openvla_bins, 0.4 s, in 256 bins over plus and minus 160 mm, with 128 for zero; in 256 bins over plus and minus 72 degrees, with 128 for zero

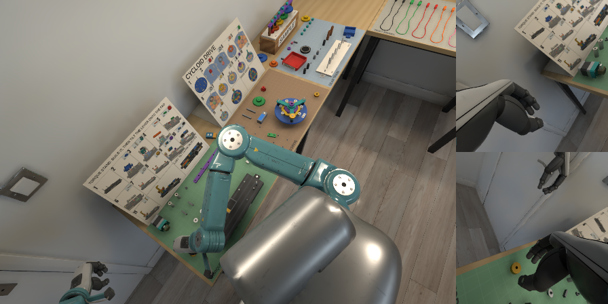R -130 343 823, 13 47 87, -98 -4 17, 36, tips 15 21 125, 24 72 126, 6 72 125. L -392 392 732, 13 47 87, 63 64 -45, 16, tips 15 -31 125, 24 -63 126, 7 -63 126. Base. Camera 916, -13 -47 -87

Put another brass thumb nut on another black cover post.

128 145 145 128 128 128 96 128 128 128 128 128 128 128 128 128 128 128 128 128 128 128 43 128 128 128 128 128 128 128 128 128 128 128 128
